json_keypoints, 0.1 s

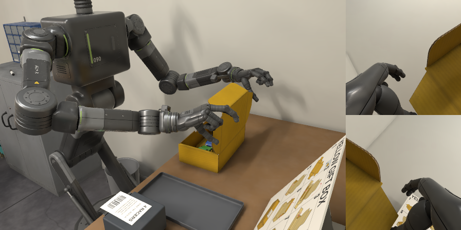R 617 -61 1005, 73 37 -57, 51 26 82, 80, tips 15 -1 124, 23 95 125, 6 94 125, -10 40 66, -21 39 59. L 603 296 1006, 76 -32 -57, -53 22 -82, 80, tips 15 1 124, 24 -94 125, 6 -94 125, -10 -40 67, -21 -39 60. Base. Camera 928 -730 1390, -54 73 -41, 82 58 -5
{"right": {"points": [528.7, -106.0, 1073.6, 591.0, -74.5, 963.8, 642.1, -48.4, 1046.0], "thumb": [15.0, -0.7, 124.5], "index": [23.4, 94.7, 125.3], "middle": [6.3, 94.4, 125.2], "ring": [-9.7, 40.0, 65.7], "little": [-21.5, 39.4, 59.3]}, "left": {"points": [512.5, 334.5, 1074.5, 576.8, 307.6, 964.8, 629.6, 285.3, 1046.6], "thumb": [14.9, 0.8, 124.0], "index": [23.8, -94.3, 125.4], "middle": [6.2, -94.0, 125.2], "ring": [-9.8, -40.0, 66.6], "little": [-21.4, -39.3, 59.7]}, "base": [0.0, 0.0, 0.000]}

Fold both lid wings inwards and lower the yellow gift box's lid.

{"right": {"points": [513.2, -94.0, 1074.2, 575.6, -62.6, 964.5, 626.5, -36.5, 1046.6], "thumb": [15.1, -1.0, 124.4], "index": [23.4, 95.2, 125.1], "middle": [6.4, 94.6, 125.2], "ring": [-9.7, 40.0, 65.8], "little": [-21.0, 39.6, 58.5]}, "left": {"points": [498.3, 320.6, 1075.0, 562.5, 293.8, 965.2, 615.4, 271.4, 1047.2], "thumb": [14.9, 1.2, 124.2], "middle": [6.2, -93.6, 125.2], "ring": [-9.8, -40.0, 66.7], "little": [-21.0, -38.5, 60.0]}}
